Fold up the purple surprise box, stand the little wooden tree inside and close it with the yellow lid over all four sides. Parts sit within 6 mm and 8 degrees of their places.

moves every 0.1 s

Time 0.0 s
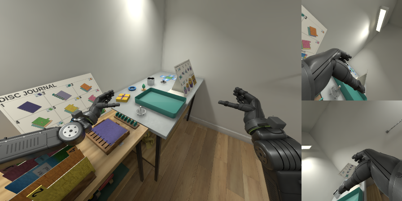C532 R576545331448492585583473549080t513490603i518589604m503590605r489590602l476588586e595617242 L459557349587490549550520416080t513510603i518411604m503411605r489410602l476412586e377559262 E510532

R500499499 L500499499
R500498499 L500498499
R500494499e500495500 L500494499e500495500
R501488499e500489499 L500488499e500489501
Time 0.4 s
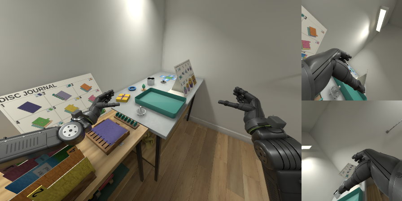C532 R576544332448492585583473549080t513490603i518589604m503590605r489590602l476588586e595616242 L459557349587490549550520416080t513510603i518411604m503411605r489410602l476412586e377559262 E510532

R501482498e500482499 L501481499e500482501
R501476498e500477501 L501476498e500478501
R500470499e501473504 L501470498e500475500
R500468499e501471505 L500468499e500473500
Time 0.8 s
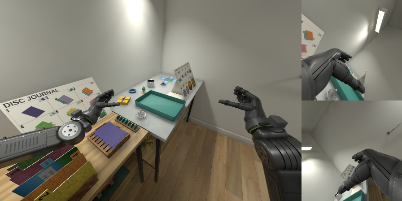C532 R576544331448492585583473549080t513490603i518589604m503590605r489590602l476588586e595616243 L459556349587490549550520416080t513510603i518411604m503411605r489410602l476412586e377559262 E510532

R500470499e501472503 L500470499e500473500
R500472499e500473501 L500471499e500474500
R501473499e500473500 L500473499e500474501
R501473499e500473500 L500473499e500474501
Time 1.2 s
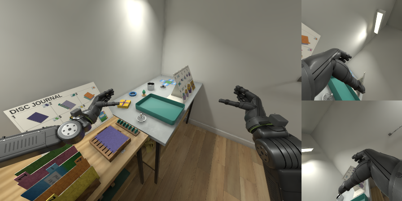C532 R576543332448492585583473549080t513490603i518589604m503590605r489590602l476588586e596617244 L459556349587490549550520416080t513510603i518411604m503411605r489410602l476412586e376560262 E510532

R501473498e500474500 L501472499e500475501
R500474498e500474500 L501474499e500475501
R500473498e500474501 L501473498e500475501
R500474499e500475500 L500474498e500475500
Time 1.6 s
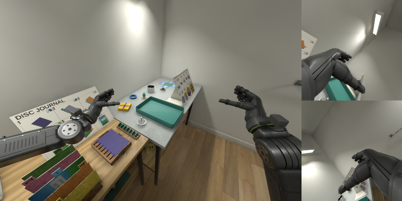C532 R576543331448492585583473549080t513490603i518589604m503590605r489590602l476588586e596617244 L459555349587490549550520416080t513510603i518411604m503411605r489410602l476412586e377559262 E510532

R500474499e500474500 L500474499e500475500
R500474499e499474500 L500474499e500475501
R501474499e499474499 L500473499e500475501
R501473499e499474500 L500473499e500474500
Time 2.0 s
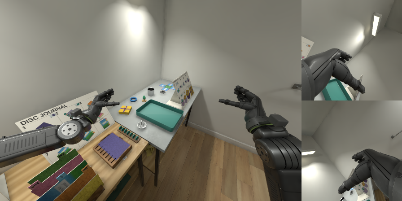C532 R576543331448492585583473549080t513490603i518589604m503590605r489590602l476588586e596616244 L459556349587490549550520416080t513510603i518411604m503411605r489410602l476412586e376558262 E510532

R501473498e500473500 L501473498e500474501
R500472498e500473501 L501472498e500474501
R500473498e500473500 L501472499e500474501
R500474499e500474499 L500474499e500475501
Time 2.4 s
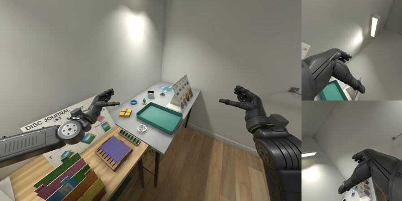C532 R576543331448492585583473549080t513490603i518589604m503590605r489590602l476588586e596617244 L459556349587490549550520416080t513510603i518411604m503411605r489410602l476412586e376559262 E510532

R500477499e499476497 L500477499e500476501
R501482499e498480495 L500482498e500479501
R501489499e498487496 L500488498e500486501
hold
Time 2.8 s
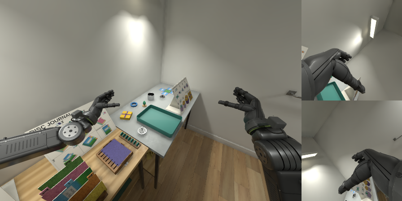C532 R576545332448492585583473549080t513490603i518589604m503590605r489590602l476588586e595617242 L459557349587490549550520416080t513510603i518411604m503411605r489410602l476412586e377559262 E510532

L500498499
hold
hold
hold
E498501
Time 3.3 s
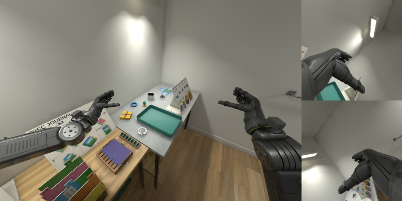C532 R576545332448492585583473549080t513490603i518589604m503590605r489590602l476588586e595617242 L459557349587490549550520416080t513510603i518411604m503411605r489410602l476412586e377559262 E510532

E482508
R500499498 E452522
E419537
L501499499 E395548
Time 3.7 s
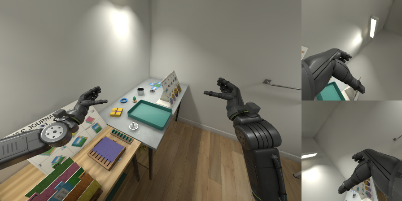C536 R559543343435492576574473561080t513490603i518589604m503590605r489590602l476588586e592615257 L440556342578490562563520425080t513510603i518411604m503411605r489410602l476412586e373557243 E501537

E389550
E404544
E435529
hold
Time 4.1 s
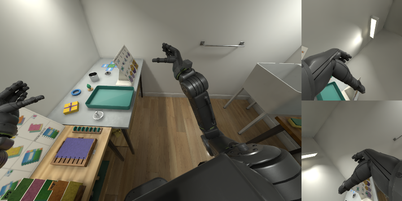C546 R511539358411492545545473585080t513490603i518589604m503590605r489590602l476588586e573611292 L401552312548490587587520454080t513510603i518411604m503411605r489410602l476412586e376553195 E479547

hold
hold
hold
hold
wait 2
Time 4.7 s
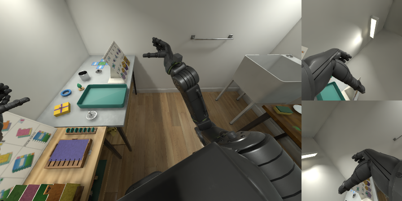C548 R501539359408492538539473588080t513490603i518589604m503590605r489590602l476588586e568611298 L395551305541490590590520461080t513510603i518411604m503411605r489410602l476412586e379553186 E474549

B501499501
B502496503
B503492505
B505488507
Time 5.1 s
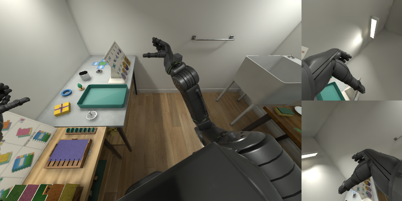C548 R501538359408492538539473588080t513490603i518589604m503590605r489590602l476588586e569611298 L395551305541490590590520461080t513510603i518411604m503411605r489410602l476412586e379553186 E474549

B507485509
B508482512
B509478514
B511474516
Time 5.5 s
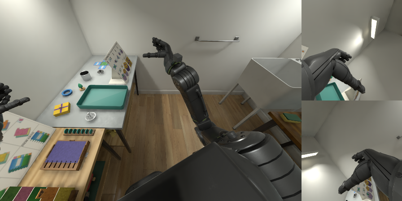C548 R501539359408492538539473588080t513490603i518589604m503590605r489590602l476588586e569611298 L395551305541490590590520461080t513510603i518411604m503411605r489410602l476412586e380553186 E474549

B513471518
B514468521
B516465523
B517462525
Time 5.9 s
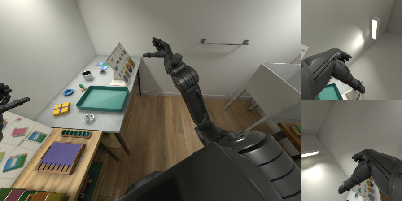C548 R501539359408492538539473588080t513490603i518589604m503590605r489590602l476588586e568611296 L395551305541490590590520461080t513510603i518411604m503411605r489410602l476412586e378553186 E474549

B519459526
B520456528
B521454530
B522451532
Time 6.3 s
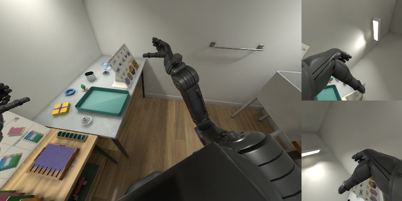C548 R501539359408492538539473588080t513490603i518589604m503590605r489590602l476588586e567611295 L395551305541490590590520461080t513510603i518411604m503411605r489410602l476412586e377553186 E474549

B524448533
B525446535
B526444536
B527442538
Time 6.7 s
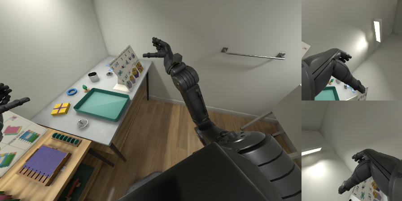C548 R501539359408492538539473588080t513490603i518589604m503590605r489590602l476588586e567611295 L395551305541490590590520461080t513510603i518411604m503411605r489410602l476412586e377553185 E474549

B528440539
B529438540
B530436541
B531435542
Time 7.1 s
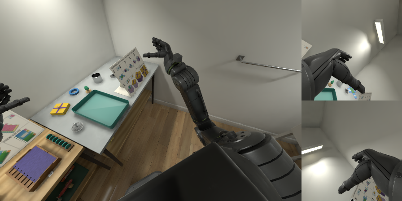C548 R501539359408492538539473588080t513490603i518589604m503590605r489590602l476588586e567611294 L395551305541490590590520461080t513510603i518411604m503411605r489410602l476412586e376553185 E474549

B532434543
B532433544
B532432545
B533431545
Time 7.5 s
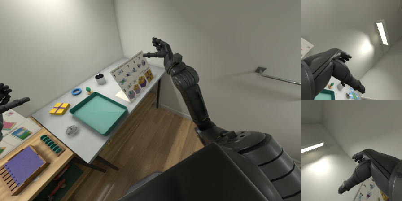C548 R501539359408492538539473588080t513490603i518589604m503590605r489590602l476588586e567611294 L395551305541490591590520461080t513510603i518411604m503411605r489410602l476412586e376553185 E474549

B533430545
B533430545
B533429546
B534429546
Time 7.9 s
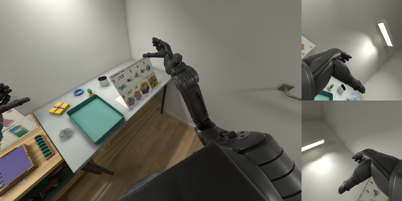C548 R501539359408492538539473588080t513490603i518589604m503590605r489590602l476588586e567610294 L395551305541490591590520461080t513510603i518411604m503411605r489410602l476412586e376553185 E474549

B533430546
B533431545
B533431545
B533431545
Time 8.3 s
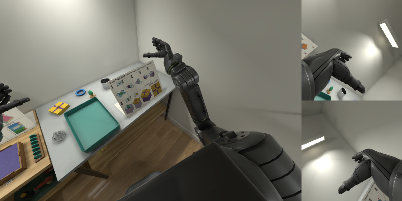C548 R501539359408492538539473588080t513490603i518589604m503590605r489590602l476588586e567610294 L395551305541490591590520461080t513510603i518411604m503411605r489410602l476412586e376553185 E474549

B532432544
B532433543
B531434543
B530435542
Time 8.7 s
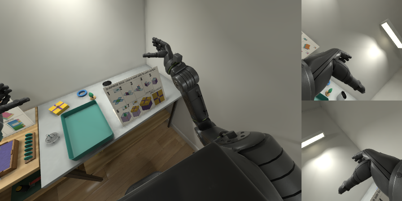C548 R501539359408492538539473588080t513490603i518589604m503590605r489590602l476588586e567610294 L395551305541490591590520461080t513510603i518411604m503411605r489410602l476412586e376553185 E474549

B529437541
B529439540
B528440538
B527442537
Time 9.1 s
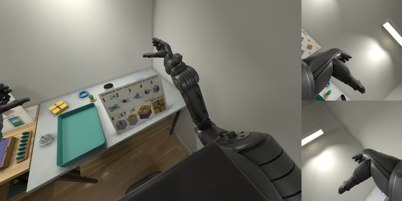C548 R501539359408492538539473588080t513490603i518589604m503590605r489590602l476588586e567610295 L395551305541490591590520461080t513510603i518411604m503411605r489410602l476412586e377553185 E474549

B526445536
B525447535
B523449533
B522452531
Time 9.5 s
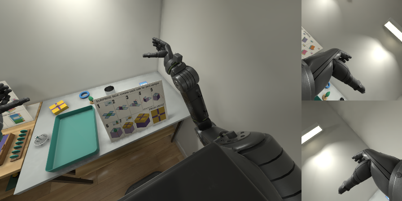C548 R501539359408492538539473588080t513490603i518589604m503590605r489590602l476588586e567610295 L395551305541490591590520461080t513510603i518411604m503411605r489410602l476412586e377553185 E474549

B521454529
B520457527
B518460526
B516463524
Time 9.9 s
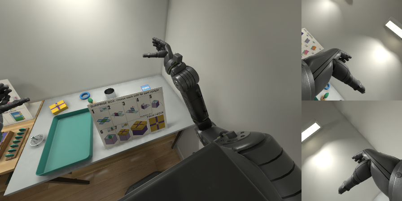C548 R501539359408492538539473588080t513490603i518589604m503590605r489590602l476588586e567610295 L395551305541490591590520461080t513510603i518411604m503411605r489410602l476412586e377553185 E474549

B515466522
B514469520
B512472518
B511476515
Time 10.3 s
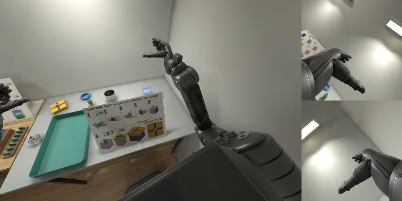C548 R501539359408492538539473588080t513490603i518589604m503590605r489590602l476588586e568610296 L395551305541490591590520461080t513510603i518411604m503411605r489410602l476412586e378553185 E474549

B509480513
B508483511
B506486509
B504490507
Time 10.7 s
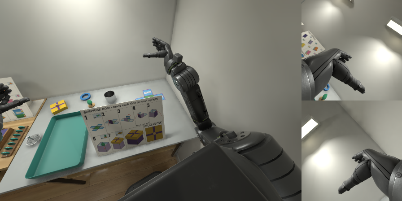C548 R501539359408492538539473588080t513490603i518589604m503590605r489590602l476588586e568610297 L395551305541490591590520461080t513510603i518411604m503411605r489410602l476412586e379553185 E474549

B503493504
hold
hold
hold
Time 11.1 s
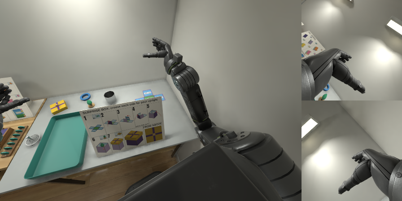C548 R501539359408492538539473588080t513490603i518589604m503590605r489590602l476588586e568610298 L395551305541490591590520461080t513510603i518411604m503411605r489410602l476412586e379553186 E474549

hold
hold
hold
hold
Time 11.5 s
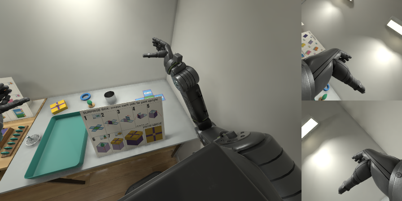C548 R501539359408492538539473588080t513490603i518589604m503590605r489590602l476588586e568610298 L395551305541490590590520461080t513510603i518411604m503411605r489410602l476412586e379553186 E474549

Rt500498500i500503499m500501500
Rt500492496i500509495m500506497r500503499l500501499
Rt498486492i500513493m500512493r500509495l499506496
Rt500483488i500517487m500517488r500515491l499509493
Rt499486489i500515489m500512491r500515489l498515486
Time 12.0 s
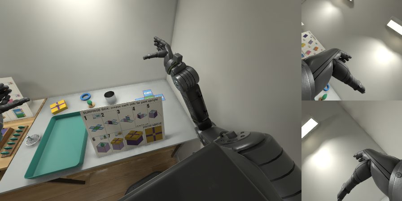C548 R501539359408492538539473588080t512477596i518601599m503601599r489598598l476592583e568610298 L395551305541490590590520461080t513510603i518411604m503411605r489410602l476412586e379553186 E474549

Ri500510491m500510492
Rt500497497r500507494l499508492
Rt501499499i500501498
Rr500503498l499503496
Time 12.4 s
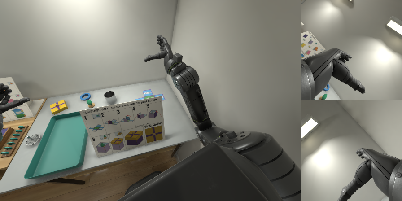C548 R501539359408492538539473588080t512469589i518610590m503610591r489610589l475602573e568610298 L395551305541490590590520461080t513510603i518411604m503411605r489410602l476412586e379553186 E474549

Rl499503496 L503499500500501500500
L508500504500505500500
L516502510500511501500
L525505516500518502500
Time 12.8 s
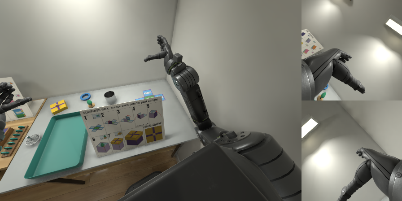C548 R501539359408492538539473588080t512469589i518610590m503611591r489611588l474604571e568611298 L397551306546490588588520456080t513510603i518411604m503410605r489410602l476412586e379554187 E474549

L532509520499524503500e499534520
L535516522496528504500e502545524
L533527520493529504500e506552524
L526539517488527504500e512557523
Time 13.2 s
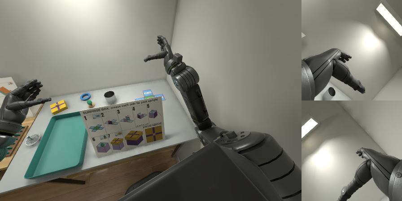C548 R501539359408492538539473588080t512469589i518610590m503611591r489611588l474604571e568610298 L408555312568494573573521435080t513510603i518411604m503410605r489410602l476412586e379568194 E474549

L516553513482523504500e518560522
L506565509477518503500e525562519
L496576503472513502500e530559515
L488584496468508500500e533554511
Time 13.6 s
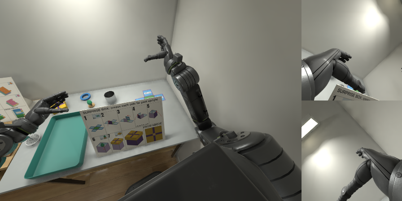C548 R501539359408492538539473588080t512469589i518610590m503611591r489611588l474604571e568610298 L413577316586512550550504414080t513510603i518411604m503410605r490410602l476412586e387589201 E474549

L485586489467504498500e534547508
L486582483467502495500e533540505
L489571480471500495500e530532503
L493555481476500495500e524523502
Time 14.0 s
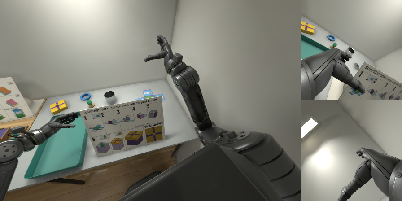C548 R501539359408492538539473588080t512469589i518610590m503611591r489611588l474604571e568610298 L409603313588524541546473415080t513510603i518411604m503410605r490410602l476412586e398604203 E474549

L497536485484500497500e516514501
L500519491e508507501
L500506496497500500500
L501501499
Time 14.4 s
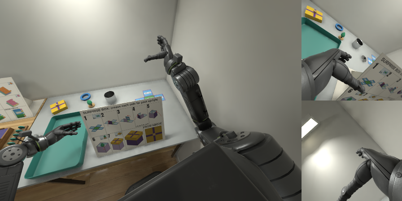C548 R501539359408492538539473588080t512469589i518610590m503611591r489611588l474604571e568611298 L407616308589527536545456422080t513510603i518411604m503410605r490410602l476412586e403607203 E474549

hold
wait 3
L501498499
L501498498
hold
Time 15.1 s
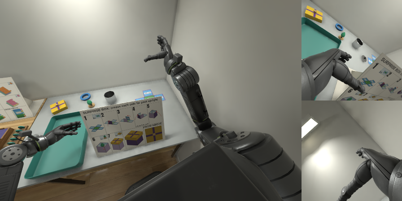C548 R501539359408492538539473588080t512469589i518610590m503611591r489611588l474604571e568611298 L407616308589527536545456422080t513510603i518411604m503410605r490410602l476412586e403607203 E474549

hold
hold
L506501500t500498501i500502501m500502500r500502500l500501501
L512504500500501499500t500493501i500507501m500508500r500508500l500506503
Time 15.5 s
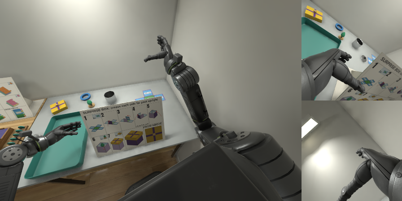C548 R501539359408492538539473588080t512469589i518610590m503611591r489611588l474604571e568611298 L408616308589527536545456422080t513509604i518412605m503411605r490411602l476413586e403607202 E474549

L518507500499502499500t500489501i500512501m500512500r500512500l500509504
L522509499499502499500t500488500i500512500m500512500r500512500
L524509499500502499500t500488500i500511500m500512500r500512500l500506503
L524509499500502499500t500488500i500511500m500512500r500512500l500508502
